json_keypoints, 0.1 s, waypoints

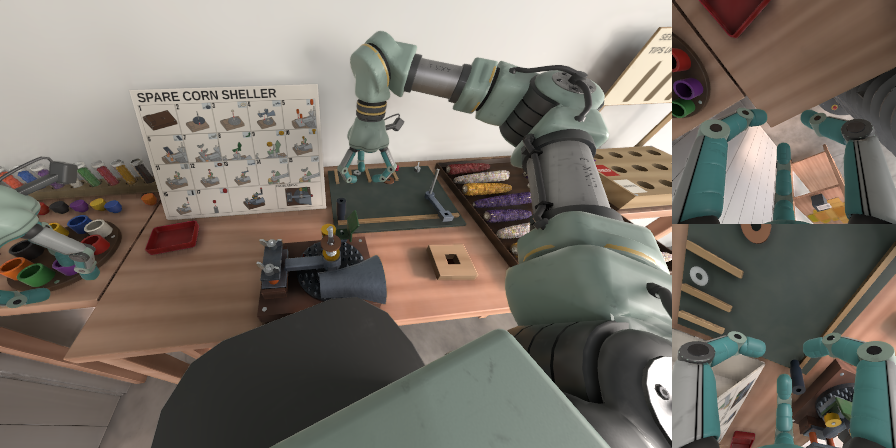R 511 -271 92, -3 2 -100, -95 31 3, 46, tips 0 -31 132, 27 16 132, -27 16 132. L 395 267 148, 1 0 -100, -27 -96 -1, 45, tips 0 30 146, 27 -15 147, -26 -16 146. Base. Head -22 47. Camera 99 -30 430, 63 -26 -73, -37 -93 0
{"right": {"points": [513.8, -273.6, 211.8, 541.9, -281.4, 90.9, 479.5, -261.1, 92.9], "thumb": [0.0, -30.6, 132.4], "index": [26.7, 15.7, 132.3], "middle": [-26.6, 15.8, 132.3]}, "left": {"points": [393.9, 266.2, 268.4, 386.1, 235.5, 148.2, 403.6, 297.9, 148.6], "thumb": [0.0, 30.4, 146.4], "index": [26.7, -15.2, 146.9], "middle": [-25.9, -15.6, 146.1]}, "base": [0.0, 0.0, 0.000], "head": [-0.384, 0.821]}

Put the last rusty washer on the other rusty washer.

{"right": {"points": [559.8, -358.1, 181.6, 584.3, -363.3, 59.7, 521.9, -342.9, 64.0], "thumb": [0.0, -29.7, 132.5], "index": [26.8, 15.9, 132.2], "middle": [-26.7, 15.9, 132.3]}, "left": {"points": [394.0, 266.4, 268.2, 386.0, 235.4, 148.0, 403.7, 298.6, 148.5], "thumb": [0.0, 30.7, 146.4], "index": [26.8, -15.4, 146.9], "middle": [-26.6, -17.0, 146.4]}, "base": [0.1, -0.1, 0.000], "head": [-0.381, 0.821]}
